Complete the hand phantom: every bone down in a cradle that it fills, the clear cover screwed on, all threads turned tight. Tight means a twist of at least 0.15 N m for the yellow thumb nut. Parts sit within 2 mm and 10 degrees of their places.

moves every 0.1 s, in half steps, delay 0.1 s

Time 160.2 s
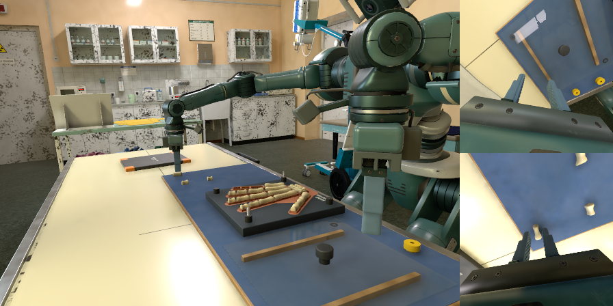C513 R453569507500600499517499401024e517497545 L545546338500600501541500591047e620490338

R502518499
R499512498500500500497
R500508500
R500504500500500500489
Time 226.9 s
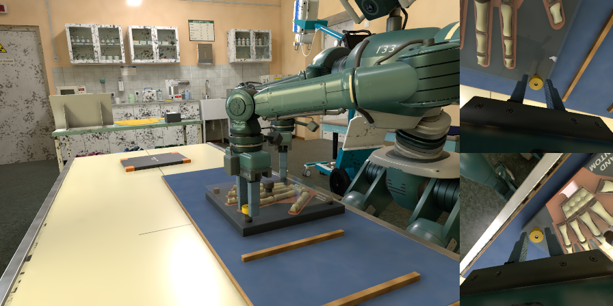C513 R539563462500600500493500400034e515508534 L509565396500600500552500415034e575499363

R500500500500394500500 L500500500500394500500
R502498499500394500500 L500500500500394500500
R500500500500394500500 L500500500500394500500
R499500498500394500500 L500500500500394500500
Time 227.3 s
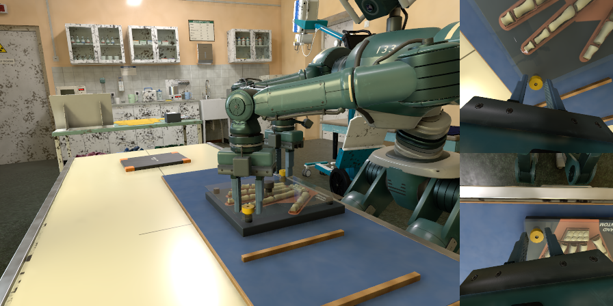C513 R539563462500600499567500426034e515504534 L509565396500600500598500479034e575499363

R500500500500394500500e498484497 L498500501500394500500
R502500499500394500500 L498500501501394502500
R500500500500394500500 L500500500501394502500
R500500500500394500500 L500500500500394500500
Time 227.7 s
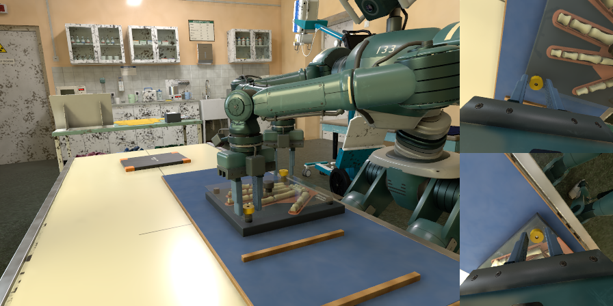C513 R539563462500600499600500497034e514501533 L509565396500600500583499556034e575500363

R500500500500394500500e498482497 L500500500500394500500
R500500500500394500500 L500500500500394500500
R500500500501394502500 L500500500500394500500e500496500
R500500500500392500500 L500500500500392500500
